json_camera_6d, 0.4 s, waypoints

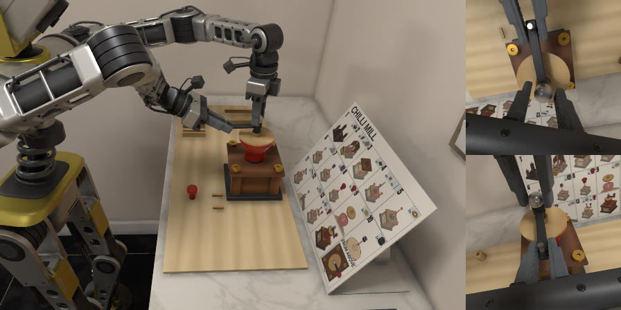R -16 -77 956, 85 39 36, 7 59 -81, 15. L 66 -100 945, -5 81 59, 34 -54 77, 34. Camera 706, 6 -81 -58
{"right": {"position": [-0.016, -0.077, 0.956], "rotation": [0.523, -0.711, -0.470, 0.074, 0.587, -0.806], "gripper": 0.015}, "left": {"position": [0.066, -0.100, 0.945], "rotation": [-0.937, -0.243, 0.250, 0.344, -0.538, 0.769], "gripper": 0.034}}

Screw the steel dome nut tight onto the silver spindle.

{"right": {"position": [-0.015, -0.077, 0.956], "rotation": [0.523, -0.711, -0.470, 0.073, 0.587, -0.806], "gripper": 0.015}, "left": {"position": [0.067, -0.101, 0.944], "rotation": [-0.943, 0.148, -0.299, -0.329, -0.568, 0.755], "gripper": 0.034}}
